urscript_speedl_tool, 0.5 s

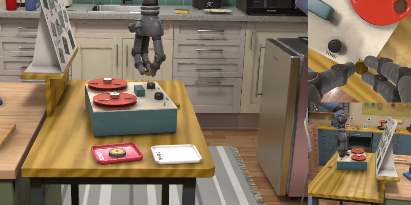R -8 381 1638, 1 100 0, -62 1 79, 11, tips 0 -18 176, 15 17 178, -15 14 177. Base. Camera 512, 1 29 96, 100 -2 0

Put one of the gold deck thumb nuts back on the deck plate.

speedl(in_tool([0.000, 0.000, 0.019, 0.00, 0.00, 0.00]), a=5)
rq_move(255)
set_thumb([0.000, 0.000, 0.000])
set_index([0.000, 0.000, 0.000])
set_middle([0.000, 0.000, 0.000])
set_base([0.000, 0.000, 0.000])
